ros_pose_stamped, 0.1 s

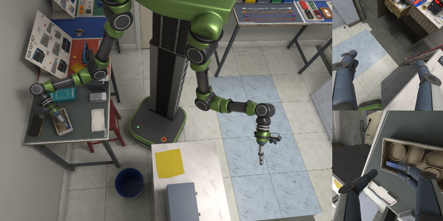R 559 -382 68, 16 40 -90, -33 -84 -43, 44, tips 0 -31 145, 12 30 147, -12 30 147. L 252 738 247, 20 61 -77, 97 -23 7, 126, tips 0 75 145, 12 -74 147, -12 -74 147. Base. Camera 818 345 1332, -44 -15 -89, -44 90 6
right_pose: {position: {x: 0.5590, y: -0.3822, z: 0.0685}, orientation: {x: -0.958, y: 0.182, z: -0.040, w: 0.217}}
right_gripper: {position: 0.0437}
right_thumb: {thumb_x: 0.0000, thumb_y: -0.0311, thumb_z: 0.1452}
right_index: {index_x: 0.0115, index_y: 0.0295, index_z: 0.1466}
right_middle: {middle_x: -0.0115, middle_y: 0.0300, middle_z: 0.1465}
left_pose: {position: {x: 0.2522, y: 0.7383, z: 0.2470}, orientation: {x: -0.729, y: -0.594, z: -0.287, w: 0.185}}
left_gripper: {position: 0.1261}
left_thumb: {thumb_x: 0.0000, thumb_y: 0.0752, thumb_z: 0.1454}
left_index: {index_x: 0.0115, index_y: -0.0741, index_z: 0.1465}
left_middle: {middle_x: -0.0115, middle_y: -0.0741, middle_z: 0.1465}
base: {forward: 0.0000, left: 0.0000, turn_left: 0.000}

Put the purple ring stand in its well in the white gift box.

right_pose: {position: {x: 0.5586, y: -0.3826, z: 0.0767}, orientation: {x: -0.959, y: 0.182, z: -0.038, w: 0.213}}
right_gripper: {position: 0.0438}
right_thumb: {thumb_x: 0.0000, thumb_y: -0.0305, thumb_z: 0.1449}
right_index: {index_x: 0.0115, index_y: 0.0294, index_z: 0.1464}
right_middle: {middle_x: -0.0115, middle_y: 0.0296, middle_z: 0.1462}
left_pose: {position: {x: 0.2523, y: 0.7384, z: 0.2469}, orientation: {x: -0.729, y: -0.593, z: -0.287, w: 0.185}}
base: {forward: -0.0001, left: 0.0001, turn_left: 0.000}
